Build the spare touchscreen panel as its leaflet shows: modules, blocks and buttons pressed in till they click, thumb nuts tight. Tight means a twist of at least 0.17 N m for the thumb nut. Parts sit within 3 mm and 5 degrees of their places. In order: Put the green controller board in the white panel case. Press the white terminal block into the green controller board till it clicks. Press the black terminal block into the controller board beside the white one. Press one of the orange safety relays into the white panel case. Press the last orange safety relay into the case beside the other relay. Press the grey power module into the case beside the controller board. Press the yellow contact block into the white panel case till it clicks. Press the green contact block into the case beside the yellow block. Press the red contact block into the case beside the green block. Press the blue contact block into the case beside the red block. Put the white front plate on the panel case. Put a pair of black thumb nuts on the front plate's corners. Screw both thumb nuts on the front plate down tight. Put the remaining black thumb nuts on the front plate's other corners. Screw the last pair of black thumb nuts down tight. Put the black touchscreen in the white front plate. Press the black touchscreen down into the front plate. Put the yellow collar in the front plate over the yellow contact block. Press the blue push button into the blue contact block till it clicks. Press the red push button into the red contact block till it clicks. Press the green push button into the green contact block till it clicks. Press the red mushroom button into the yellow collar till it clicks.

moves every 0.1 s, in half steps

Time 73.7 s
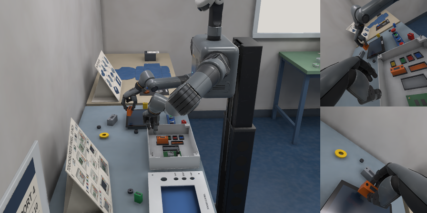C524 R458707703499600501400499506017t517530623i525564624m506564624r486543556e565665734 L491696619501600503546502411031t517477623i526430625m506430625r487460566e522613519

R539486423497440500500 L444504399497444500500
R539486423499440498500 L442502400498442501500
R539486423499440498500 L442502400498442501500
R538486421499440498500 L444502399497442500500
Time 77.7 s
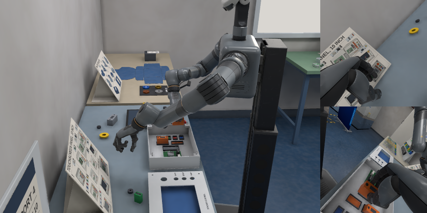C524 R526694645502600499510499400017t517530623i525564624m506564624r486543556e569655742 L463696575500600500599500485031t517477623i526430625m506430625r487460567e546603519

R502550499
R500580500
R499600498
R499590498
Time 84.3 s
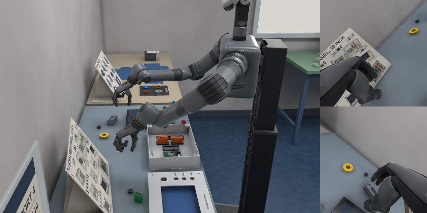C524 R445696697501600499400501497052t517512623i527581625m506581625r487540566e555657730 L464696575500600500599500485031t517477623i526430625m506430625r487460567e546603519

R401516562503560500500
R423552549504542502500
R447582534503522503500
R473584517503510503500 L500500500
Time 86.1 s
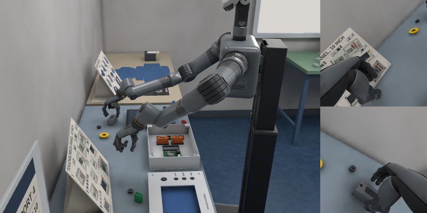C524 R429720706500600500403500524052t517512623i527581625m506581625r487540566e540653711 L463696575500600500599500485031t517477623i526430625m506430625r487460567e546603519

R501526502t500510500i499492500m500491500
R500516500t500502500i500498500m500498499
R500508500t501511498i500495499m500495498r500500499
R500502500t500501500i500497500m500497500r500500501
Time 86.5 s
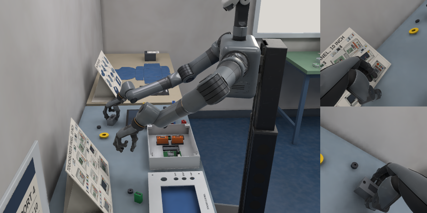C524 R429724706500600500403500524040t517519623i526576625m506575624r487540566e540653709 L463696575500600500599500485031t517477623i526430625m506430625r487460567e546603519

Rt500503500i500495500
Rt500496501i500496500m500496501r500500501
Rt500506499m500497499r500500499
Rt502522495i499490498m500491497r500500497
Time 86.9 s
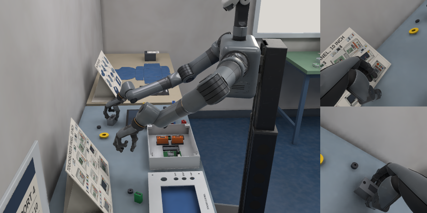C524 R429724706500600500403500524034t517520623i526571625m506571625r487540567e540653709 L463696575500600500599500485031t517477623i526430625m506430625r487460567e546603519

R500492500t503535489i499484496m500485494
R500484500t503532489i499484495r500500497
R500474500t503530490i499483495m500484494r500500497
R500472500t503526492i499485496m500485495r500500497
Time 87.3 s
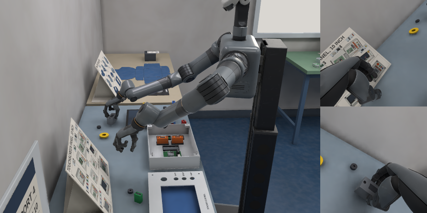C524 R429721706500600500403500524030t516524623i526571624m506571624r487540563e540653711 L463696575500600500599500485031t517477623i526430625m506430625r487460567e546603519

R502480499t503522494i499488497m500488496r500500497
Rt503518495i499490498m500490497r500500497
R500498500t502514497i499492499m500492498
Rt501512498i499493499m500494499r500501497
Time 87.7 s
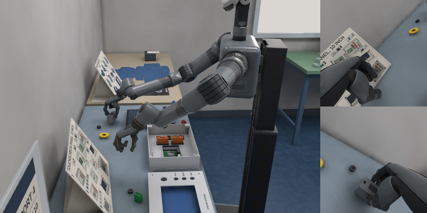C524 R430719706500600500403500524030t517523623i526571625m506570624r487540559e541653712 L463696575500600500599500485031t517477623i526430625m506430625r487460567e546603519

R500494500t501509498i500494499m500495499
R500474500t501509498
R502448499t501508499i500495499r500501499
R508420494499498498500t501509498r500502499e510492536
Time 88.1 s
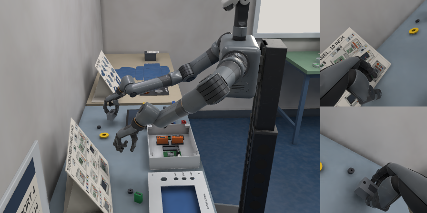C524 R429713706500600500403499524032t517522623i526571625m506570625r487541557e542653714 L463696575500600500599500485031t517477623i526430625m506430625r487460567e546603519

R518406485499492498500t501511498i500494499m500494498
R543420464500474500500t501512498
R567450443500456500500
R580476430500448497500
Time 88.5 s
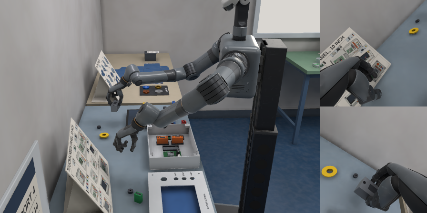C524 R438697699499600500400499506031t517522624i526570625m506570625r486543556e549655724 L463696575500600500599500485031t517477623i526430625m506430625r487460567e546603519

R585492426500446497500
R585500424499444498500t501511498
R586502422499444498500m500495499
R586500422499446498500t501510498
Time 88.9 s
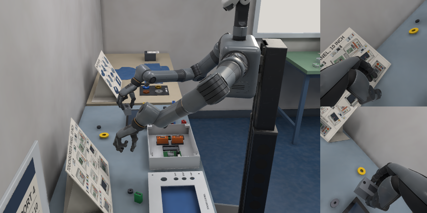C524 R457696682499600500406499465031t517522624i526570625m506570625r486543556e559658731 L463696575500600500599500485031t517477623i526430625m506430625r487460567e546603519

R586500425500446497500i500495499e525496526
R588500424500444497500t501509498m500496498e518492524
R586500422499444498500
R586502422499446498500
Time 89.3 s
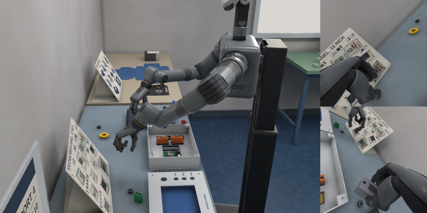C524 R476695666499600501429500430031t517522623i526570625m506570624r486543556e564658736 L463696575500600500599500485031t517477623i526430625m506430625r487460567e546603519

R586502422499446498500t501511498i500494499m500495499
R586500422500444497500t501513497i499493498m500494498
R586498422500444497500t501514497
R586498422499446498500
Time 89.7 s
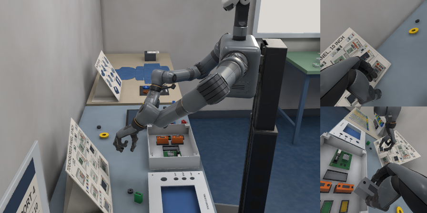C524 R495695649500600501463501407031t517522623i526570625m506570624r486543556e563657736 L463696575500600500599500485031t517477623i526430625m506430625r487460567e546603519

R586502422499446498500t502514497
R585516426500446497500t502515497m500493498
R577532433499448498500i499492498
R552564453499466498500
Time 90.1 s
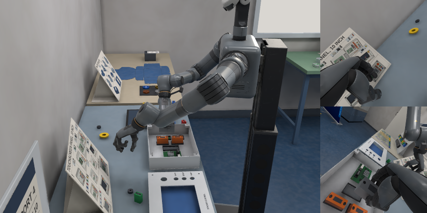C524 R513699633500600500503500400031t517522623i526570624m506570624r486543556e558658731 L463696575500600500599500485031t517477623i526430625m506430625r487460567e546603519

R526590475
R511586491499498498500
R504562499
R501532502
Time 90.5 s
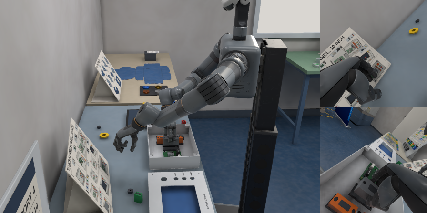C524 R517716630501600500509500400031t517522623i526570624m506570624r486543556e561662727 L463696575500600500599500485031t517477623i526430625m506430625r487460567e546603519

hold
hold
hold
hold
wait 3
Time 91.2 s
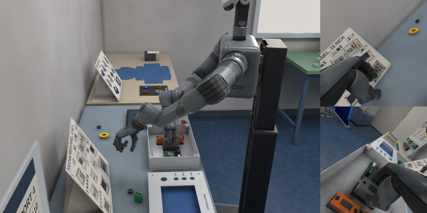C524 R517717630500600500509500400031t517522623i526570624m506570624r486543556e561662727 L463696575500600500599500485031t517477623i526430625m506430625r487460567e546603519

R500506500496500495500
R498512501492498491500
R500512500
R500510500
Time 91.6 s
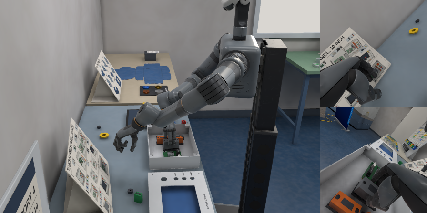C524 R517720630505600496509496401031t517522623i526570624m506570624r486543556e561662727 L463696575500600500599500485031t517477623i526430625m506430625r487460567e546603519

R498506501
R495502504503500503500
R498504501505500506500
R505506496508500509500
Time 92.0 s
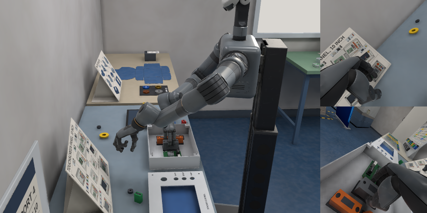C524 R517721630502600499510499400031t517522623i526570624m506570624r486543556e561662727 L463696575500600500599500485031t517477623i526430625m506430625r487460567e546603519

hold
hold
hold
R501502502t501518496i499491498m500492498
R503508500t503529491i499486497m500487496r500500501
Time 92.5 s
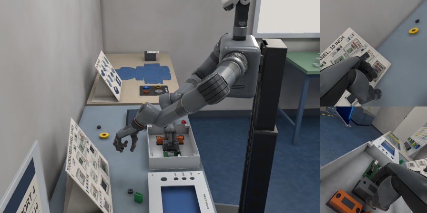C524 R517721630500600500510500400031t517523623i526570624m506570624r486543556e561663726 L463696575500600500599500485031t517477623i526430625m506430625r487460567e546603519

R502514499t504534487i499483495m500484494
R500516500t504535488i499482495m500483494
R501522502t504533488m500484494
R501526502r500500499
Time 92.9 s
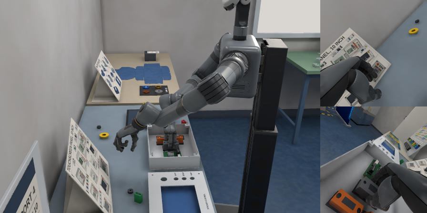C524 R517723630499600500509500400029t517523623i526569624m506569624r486543557e562663726 L464696575500600500599500485031t517477623i526430625m506430625r487460567e546603519

R500524500t503532490i499485496m500486495 L497502497
R500522500t503530490
R500512500t503530491i499486497m500487496
R501500502
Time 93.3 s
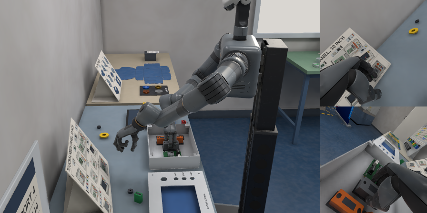C524 R517723630499600500509500400030t517522623i526569624m506569624r486543556e562663726 L464696575500600500599500485031t517477623i526430625m506430625r487460567e546603519

R500496500502500499500t503529491
R500494500t503528492i499487496m500487495
R500492500t502525493i499488497m500488496
Rt502524494m500489496 L503498503
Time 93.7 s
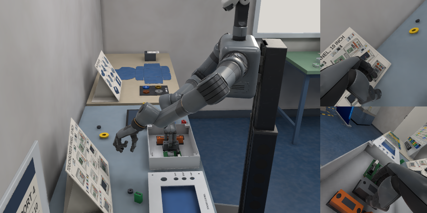C524 R517722630500600501509501400030t517523623i526569625m506569624r486543556e561663726 L463696574500600500599500485031t517477623i526430625m506430625r487460567e546603519

R500494500t502522494i499489497m500490496
hold
Rt501516496i499492498m500493497 L500500500
R500496500t500505499i500497499m500497499
R500498500t500499500i500501500m500501500
Rt500499500i500501500
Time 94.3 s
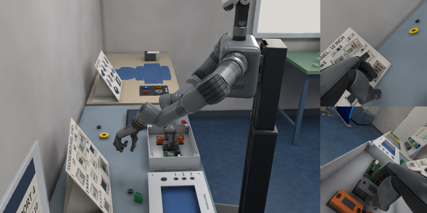C524 R517722630500600501509501400033t517521624i526570625m506570625r486543556e561663726 L463696575500600500599500485031t517477623i526430625m506430625r487460567e546603519

Rt500499500i500502500m500502500
R501490502t500498500i500502500m500502500
R501480502t500495500i500505500m500505500r500499502
R501468502i500505500m500505500r500499505
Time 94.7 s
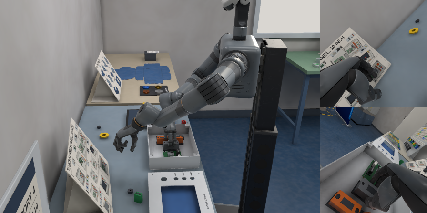C524 R517720630499600501510501400038t517518624i526574625m506573625r486543557e561663727 L463696575500600500599500485031t517477623i526430625m506430625r487460567e546603519

R502456499t500497500r500499505
R502452499r500499505
R500454500t500501500r500499505
R500466500r500499505
